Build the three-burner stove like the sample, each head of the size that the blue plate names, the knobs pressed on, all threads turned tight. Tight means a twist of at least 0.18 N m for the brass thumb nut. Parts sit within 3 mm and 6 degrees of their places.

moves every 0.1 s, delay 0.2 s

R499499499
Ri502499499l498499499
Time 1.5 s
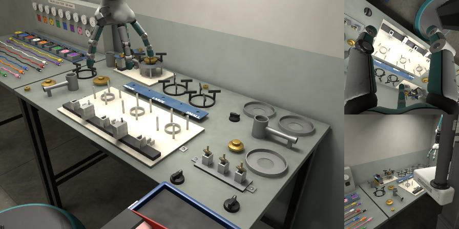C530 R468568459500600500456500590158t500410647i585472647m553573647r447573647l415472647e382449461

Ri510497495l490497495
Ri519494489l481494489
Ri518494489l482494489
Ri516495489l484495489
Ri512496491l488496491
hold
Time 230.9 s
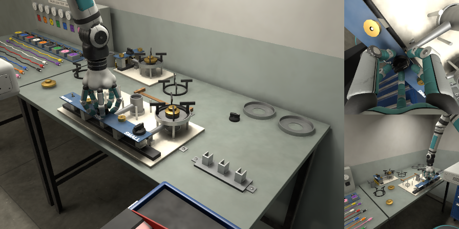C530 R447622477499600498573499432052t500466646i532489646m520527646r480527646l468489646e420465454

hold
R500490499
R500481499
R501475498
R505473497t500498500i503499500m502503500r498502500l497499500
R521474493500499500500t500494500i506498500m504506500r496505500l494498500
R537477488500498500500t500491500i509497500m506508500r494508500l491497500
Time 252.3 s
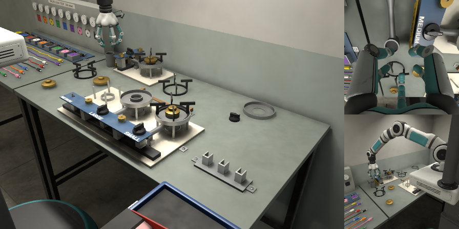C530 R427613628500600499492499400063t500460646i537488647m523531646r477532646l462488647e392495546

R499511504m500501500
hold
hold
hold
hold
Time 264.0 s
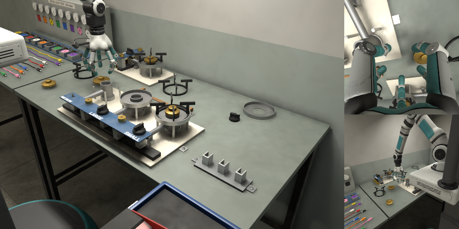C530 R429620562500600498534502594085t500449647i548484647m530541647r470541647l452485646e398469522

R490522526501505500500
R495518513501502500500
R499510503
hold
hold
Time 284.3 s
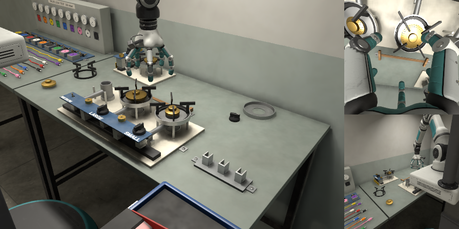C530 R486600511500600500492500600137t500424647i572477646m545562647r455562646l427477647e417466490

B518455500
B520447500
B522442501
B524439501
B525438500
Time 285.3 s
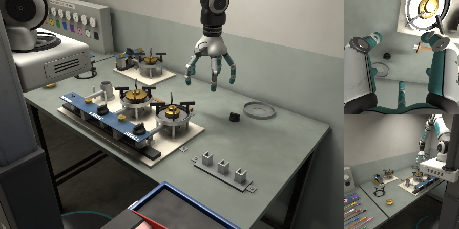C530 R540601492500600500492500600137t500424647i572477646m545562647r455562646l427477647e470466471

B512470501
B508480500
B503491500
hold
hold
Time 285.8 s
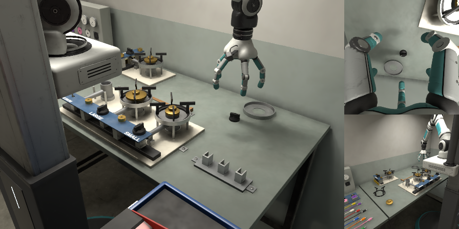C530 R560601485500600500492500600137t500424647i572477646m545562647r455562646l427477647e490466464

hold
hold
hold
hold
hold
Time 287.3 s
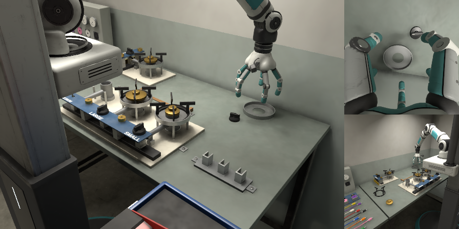C530 R583618506499600499488501599137t500424647i572477646m545562647r455562646l427477647e510497477

R504513503
hold
R499499500
hold
hold
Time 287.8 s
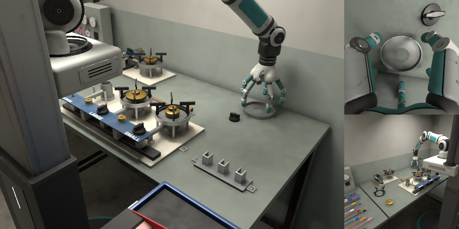C530 R591632513500600500488500599137t500424647i572477646m545562647r455562646l427477647e514512480

hold
R500510499
R501521499
R500524499
R500518500
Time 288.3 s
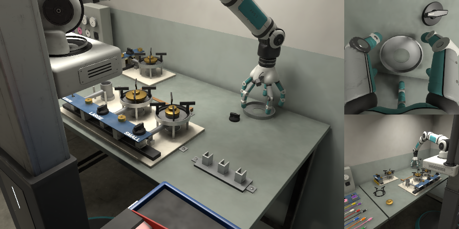C530 R591635513500600500488500599137t500424647i572477646m545562647r455562646l427477647e514513480

R499509500
hold
hold
Rt500504500i497501500m499498500r501498500l501500500
Rt500508500i494502500m497496500r503495500l504501500
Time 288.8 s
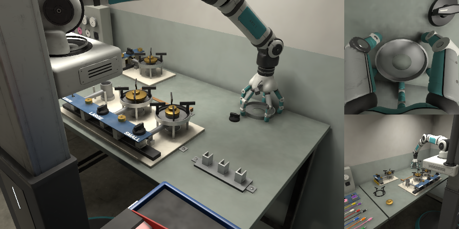C530 R592642513500600500488500599137t500424647i572477646m545562647r455562646l427477647e515520480

Rt500506500m497496500
Ri494502500m497496500r503495500l504501500
Ri494502500m497496500r503495500l504501500
Ri494502500m497496500r504495500l504501500
Rt500501500i494502500m497496500r504495500l504502500
Rt500503500i499500500m497496500r501500500l504502500
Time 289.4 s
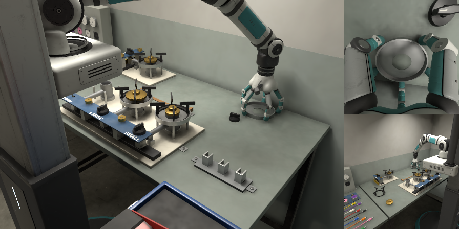C530 R592642513500600500488500599125t500430647i566479646m542558647r459557646l431478647e515520480

Rt500503500m497496500l505502500
Rt500504500m500500501l499500500
Rt500502501i493503501m497496501r504494501l505501501
Rt500506500i487505500m492489500r508488500l511503500
Rt500511500i481507500m488483499r512483500l518506500
hold
Rm489485499
hold
Rr512485499
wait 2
R498488499
R494477500
R480467503
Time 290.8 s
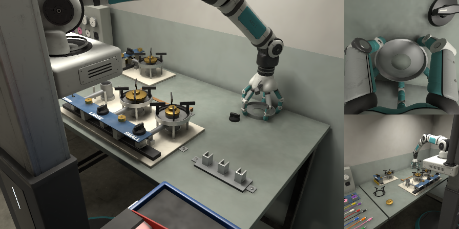C530 R592642513500600500488500599117t500433647i562479646m539553647r460553646l436479647e515520480

R462464505
R448466507
R441472508
R438478509
R437481508
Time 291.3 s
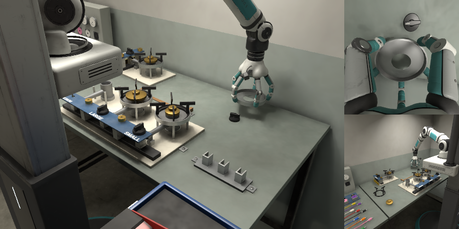C530 R581628515501600500488500599117t500433647i562479647m539553647r460553646l436479647e508497481

R436484508
R436485508
R436485509
R437485509
R437485508
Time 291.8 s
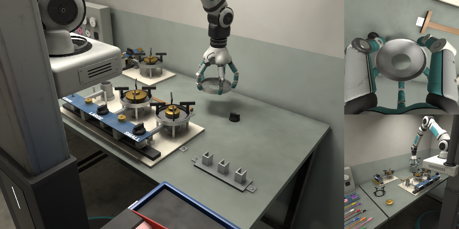C530 R547618520501600500488500599117t500433647i562479647m539553647r460553646l436479647e490475484

R437485508
R437485508
R437485508
R437485508
R437485508
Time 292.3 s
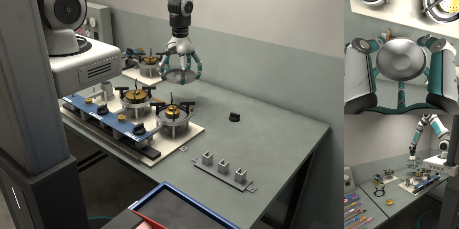C530 R510610525501600500488500599117t500433647i562479647m539553647r460553646l436479647e471462485

R437486508
R437486509
R437488509t500511500i482506499r512486500l517507500
R437492509500500501500
R437501509
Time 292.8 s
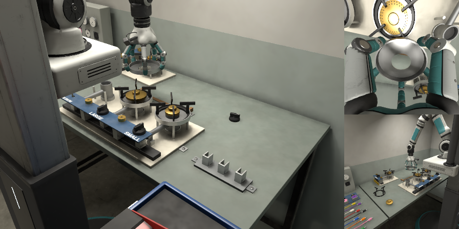C530 R476602530501600500488500599117t500433647i562479647m539553647r460553646l436479647e452453482

R440511508
R450526507
R463538505
R479537503
R492529502
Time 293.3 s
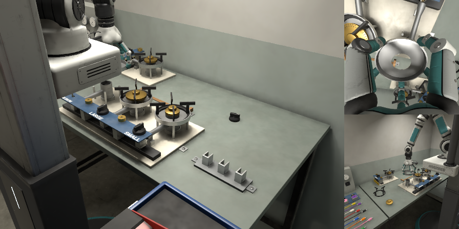C530 R446604534501600500488500599117t500433647i562479646m539553647r461554647l436479647e439454487

R499516500
hold
hold
hold
R500501500
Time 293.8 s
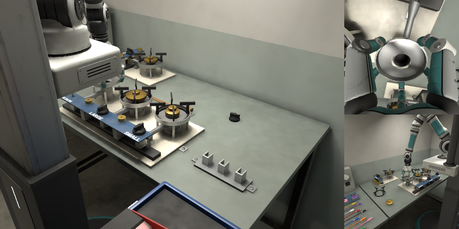C530 R438619536500600500488500599117t500433647i562479646m539553647r461554647l436479647e437461499

R500504501
R500506501
R500506500
R500506498
R501506498
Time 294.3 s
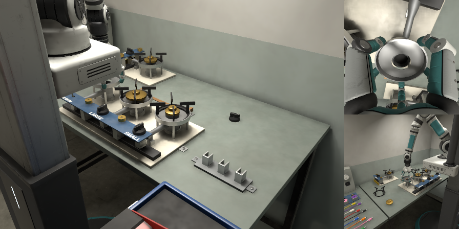C530 R438621536500600500488500599117t500433647i562479646m539553647r461554647l436479647e437463500

R501506498
R500506499
Ri482508499m488486499r511485499
R500500499
hold
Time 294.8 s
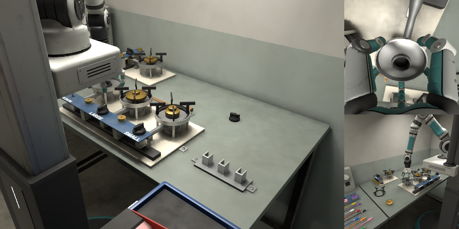C530 R438625536500600500488500599117t500433647i562479646m539553647r461554647l436479647e437465504

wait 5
R501500498t500505500i491504500m494493500r506493500l509503500
Rt500500499i500500501m500500501r500500501l500500501
Rt500499500i501500500m500501500r500501500l499500500
R500499499
Rt500499501i501500500m500500499r500500499l499500500
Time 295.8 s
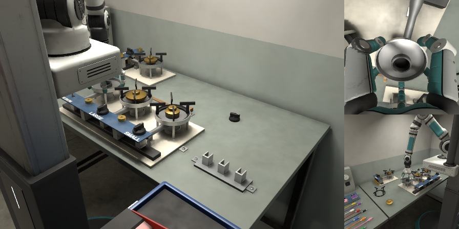C530 R439625536500600500488500599118t500433647i563479647m539554647r460554647l435479647e437466504

Rt500499500m501501500r499500500
Rt500495500i505498500m503504500r497504500l495498500
Rt500494500i506498500m504506500r496506500l494498500
Rm503504500r498504500l495498500
Rt500498500l499500500
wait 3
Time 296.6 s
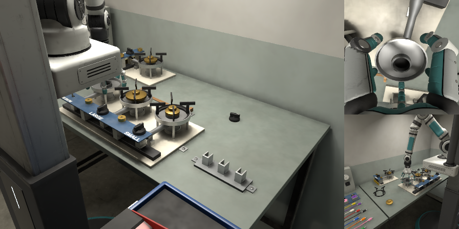C530 R439625536500600500488500599132t500425647i570477647m543560647r456560646l429477647e437466504

hold
R500491499
R500482499
R502473498
R505467497t500503500i499501500m499499500r501498500
R514462495t500507500i496502500m497496500r503496500l504501500
R525461492500501500500t500510500i492503500m495493500r505493500l507502500
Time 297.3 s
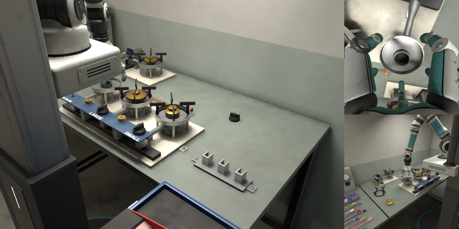C530 R439617536500600500488500599132t500425647i570477647m543560647r456560646l429477647e437461498

R538469488500502500500t500510500i490503500m494491500r507491500l510503500
R546480486500503500500i489503500m494491500r507491500l510503500
R551491484499504500500t500505500i489503500m493491500r507491500l510503500
R553498484499506499500t500504500i489504500m493490500r507491500l510503500
R553504485500507499500t500505500i489504500m493490500r507490500l511504500
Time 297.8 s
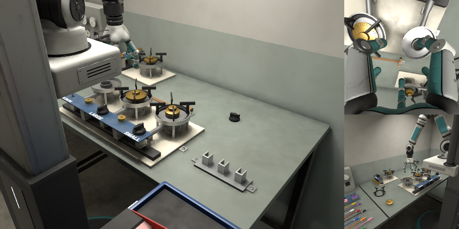C530 R457601531499600500491499600107t500438647i559481647m536550647r464550646l440480647e443451481

R553508485500508499500t500506500i489504500m493490500r507490500l511504500
R553510484500508499500t500507500i489504500m493491500r507490500l511504500
R553511484500508499500t500509500i488504500m493490500r507490500l511503500
R552511484500508499500t500510500i490503500m496495500r506492500l511503500
R552511484500508499500t500511500i495501500m497496500r503496500l506502500
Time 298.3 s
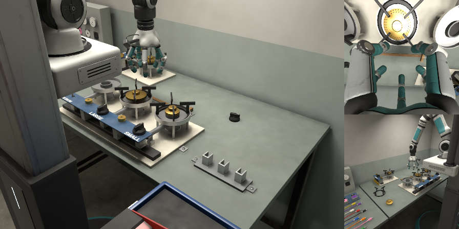C530 R485604523499600500505500600079t500446647i543486647m526536647r474536647l455486647e455453480

R553512484499508499500t500511500i496501500m498497500r502497500l506502500
R553512484499508499500t500503499i496501499m498497499r502497499l504502499
R552511484500508499500t500508497i486505496m491488496r508489496l515505495
R552511484500508499500t500503500i499500500m499499500r500500501l501500500
R552511484500508499500t500503499i497501499m498497499r502498499l504501499
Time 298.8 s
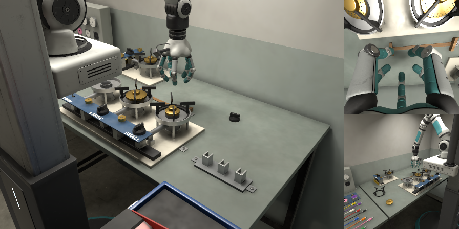C530 R513610515500600500520500598059t500459647i534489646m521529646r479528646l465489647e472460480

R552511485500508500500t500510498i490503496m493491496r506491496l511503496
R551512485500507500500t500501501i504499501m502503501r498503501l496499501
R550514485500507499500m504505502
R550516485500506499500
R548518485500505499500r497504501
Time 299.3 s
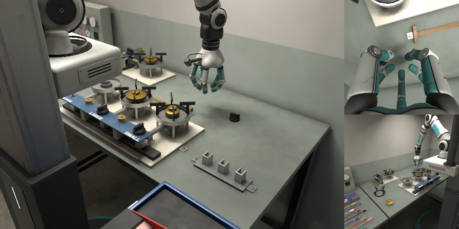C530 R541617507499600500533500594044t500467646i527491644m516523644r483523645l473491645e489470478

R543523487
R535526489500501499500
R522523493
R510518497
R502509499
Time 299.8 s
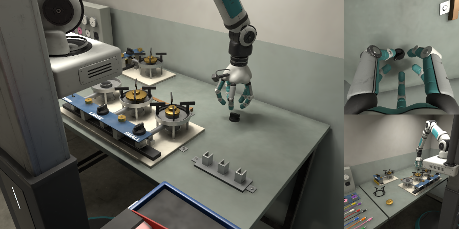C530 R564629500499600500539500592055t500464647i533489646m521529646r479529647l466489647e504486475

R499502499
hold
hold
hold
hold
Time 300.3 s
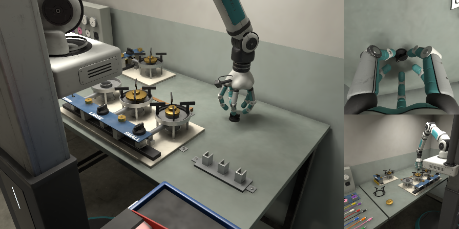C530 R565633499500600500539500592055t500464647i533489646m521529646r479529647l466489647e507490475

R499499501
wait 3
R498506498
R498514497
R499518498
R499518499
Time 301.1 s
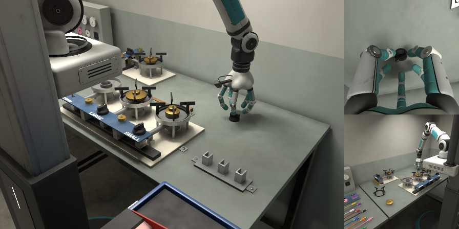C530 R565634500500600500539500592055t500464647i533489646m521529646r479529647l466489647e507491476

R499515499
R499510499
R499504499
hold
hold
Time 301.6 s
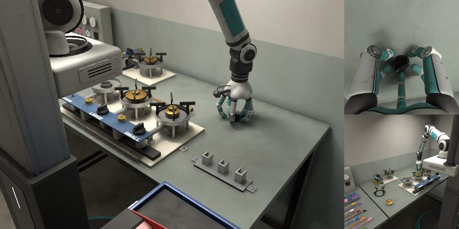C530 R565642499500600500539500592055t500464647i533489646m521529646r479529647l466489647e510497476

Rt500504500i497501500m498498500r502497500l503501500
Rt500505500i496501500m497496500r503496500l505501500
Rt500506500i496501500
Rt500506500i496501500m497496500r503496500l505501500
R499501500t500506500i496501500m497496500r503496500l505502500
Rt500506500i496501500m497496500r503496500
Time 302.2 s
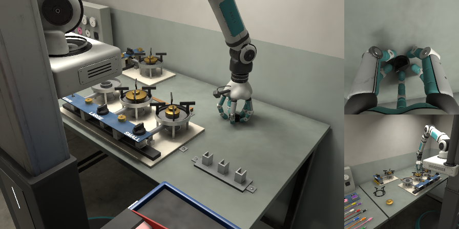C530 R565642499500600500539500592048t500468647i530490646m519526646r481526646l470490647e510497476

Rt500506500i496502500m497496500r503496500l505502500
Rt500506500i496502500m497496500r503496500l505502500
Rt500502499i496502500m497496500r501498500l505502500
Rt500502499i499500500m499499500l501500500
Rt500506497i495501497m496495497r504495497l506502497
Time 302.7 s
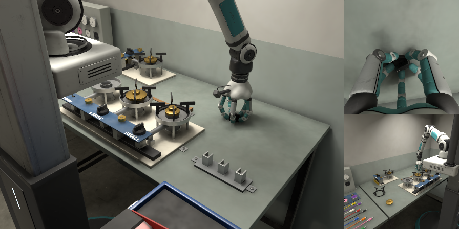C530 R565642499500600500539500592037t500474648i525492647m516522647r484522647l475492647e510497477

Ri494502497r505494497l507503497
Rt500507497l507503497
Rt500506498m496495497r504494497
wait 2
R498491499
R496479499500499500500
R487465498500495500500
R475457497500488500500
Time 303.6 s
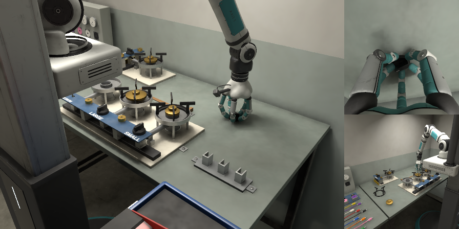C530 R565640499500600500539500592035t500475647i525492646m515521646r485521647l476492647e509496476

R464454496500475500500
R457456495500462500500
R453458495500455501500
R451461495500454501500
R452464495500458501500
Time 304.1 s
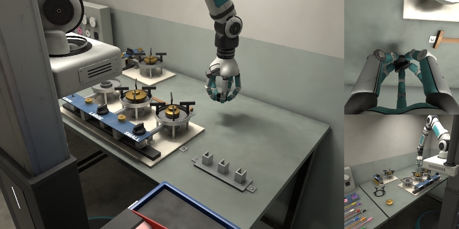C530 R548618497501600500496500600035t500475647i525492646m515521646r485521647l476492647e496475473

R455468495500463501500
R464475495500476501500
R476483497500489500500
R488492498
hold
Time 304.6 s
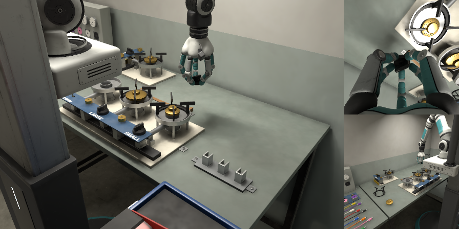C530 R526602495500600500439500579035t500475647i525492646m515521646r485521647l476492647e475457467

R500500499500500501500
hold
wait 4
R500499498
hold
hold
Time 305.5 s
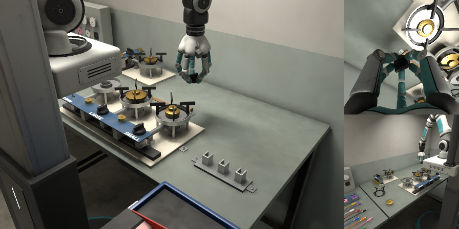C530 R524601495500600500437500578035t500475647i525492646m515521646r485521647l476492647e472455466

hold
B499501500
B496505500
B492512500
B488518500
B484524500
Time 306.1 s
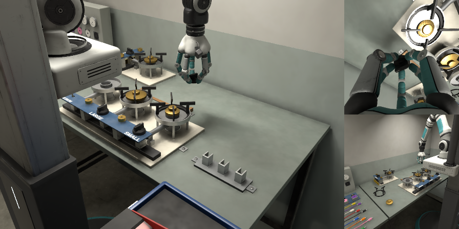C530 R524601495500600500437500578035t500475647i525492646m515521646r485521647l476492647e471455466

B481529500
B478534500
B475537500
B472541500
B470544500
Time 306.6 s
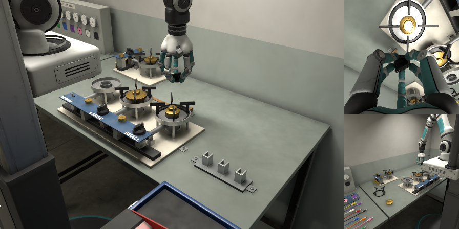C530 R507600497500600500437500578035t500475647i525492646m515521646r485521647l476492647e455455468

R499499500 B468547500
B467549500
Rm495496498l507501497 B467550500
B467550500
B467549500
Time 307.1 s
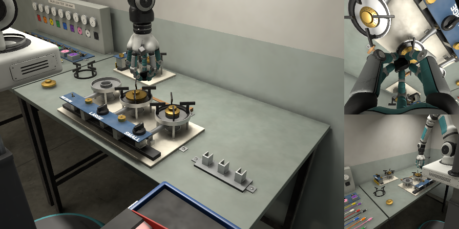C530 R478600500500600500437500578035t500475647i525492646m515521646r485521647l476492647e426455472

B468548500
Rt500505498i495501498m496495498r503495498l506502497 B469546500
Rm497496498r502496498l505502497 B471543500
B473540500
Ri496500498l505502498 B476536500
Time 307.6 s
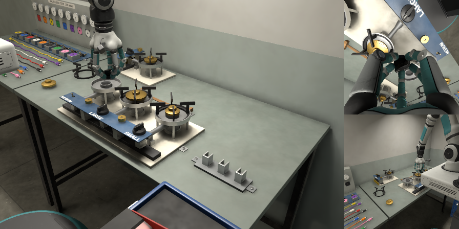C530 R450600504500600500437500578035t500475647i525493646m515521647r485521647l476492647e395455476

Rt500504498r503495498 B479531499
B483526500
B486520500
B490514500
B494508500
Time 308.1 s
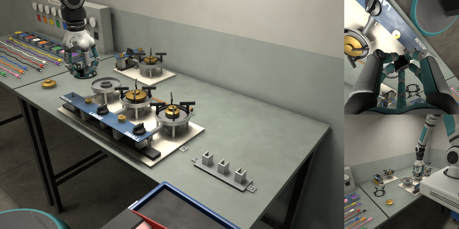C530 R426600507500600500438500578035t500475647i525492646m515521647r485521647l476492647e373455479

hold
hold
R493503498500493500500
R485505497500487500500
R483507497500487500500
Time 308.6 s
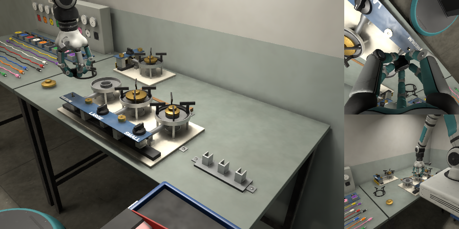C530 R420600508500600500438500578035t500475647i525492646m515521647r485521647l476492647e368455479

R487507498500490500500
R493508498
R497508499
R498505499
R499501499
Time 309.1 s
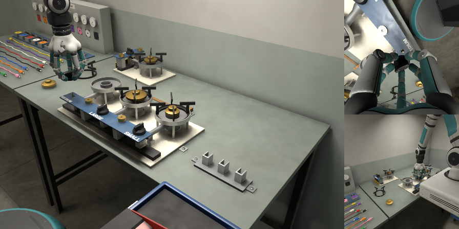C530 R414604507500600500424500565035t500475647i525492646m515521647r485521647l476492647e368455480

hold
hold
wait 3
R499506499500499500500
R499513499
R499518499
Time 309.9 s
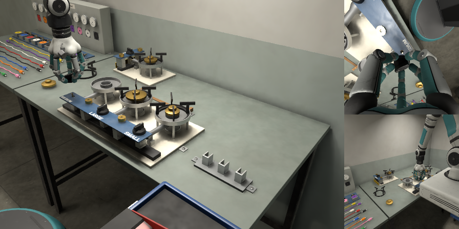C530 R414606507500600500424500565035t500475647i525492646m515521647r485521647l476492647e369456481

R499519499
R499518499500499500500
R499515499
R500509499
R499505499
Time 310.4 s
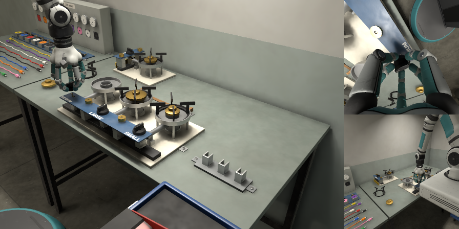C530 R413615507500600500423500564035t500475647i525492646m515521647r485521647l476492647e375461485

R500503499
R500502499
R500502499
R499502499
R499502499
